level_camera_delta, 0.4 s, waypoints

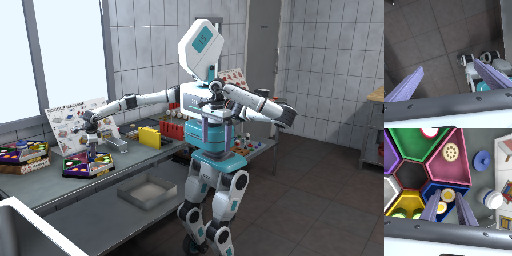R -568 724 1671, -13 94 30, -38 -33 86, 38. L 103 520 1306, 0 100 0, -65 0 76, 128. Base. Camera 1626, 0 32 95, 100 0 0

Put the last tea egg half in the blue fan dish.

R500501500500500500507 L500500500
